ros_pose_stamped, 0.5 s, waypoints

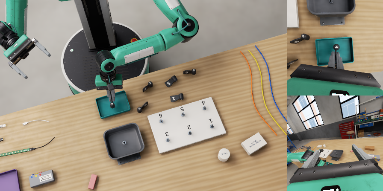R 550 -186 329, 77 63 -7, 62 -78 -10, 110. L 605 66 49, 37 -3 -93, -9 -100 0, 3. Camera 1344 182 1599, -43 1 -90, 14 99 -5
right_pose: {position: {x: 0.5503, y: -0.1863, z: 0.3288}, orientation: {x: -0.701, y: -0.212, z: -0.630, w: 0.260}}
right_gripper: {position: 0.1100}
left_pose: {position: {x: 0.6051, y: 0.0657, z: 0.0490}, orientation: {x: 0.981, y: -0.044, z: 0.190, w: 0.009}}
left_gripper: {position: 0.0030}

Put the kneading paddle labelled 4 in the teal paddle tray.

right_pose: {position: {x: 0.5504, y: -0.1861, z: 0.3288}, orientation: {x: -0.700, y: -0.212, z: -0.630, w: 0.260}}
left_pose: {position: {x: 0.6044, y: 0.0660, z: 0.0356}, orientation: {x: 0.981, y: -0.044, z: 0.190, w: 0.009}}
left_gripper: {position: 0.0000}
